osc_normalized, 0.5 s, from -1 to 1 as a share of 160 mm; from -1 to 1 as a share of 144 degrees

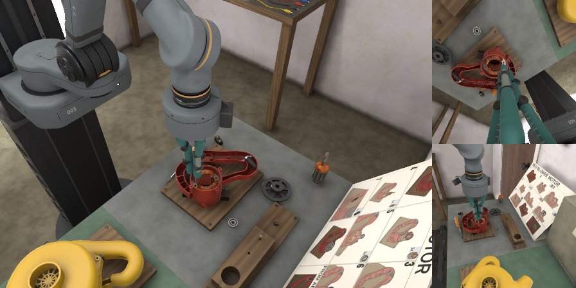R 521 39 130, -1 1 -100, 8 -100 -1, 6. Camera 825 -267 670, -43 53 -73, 77 64 2

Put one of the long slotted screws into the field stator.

[-0.001, 0.000, -0.045, 0.000, 0.000, 0.000, 1.00]
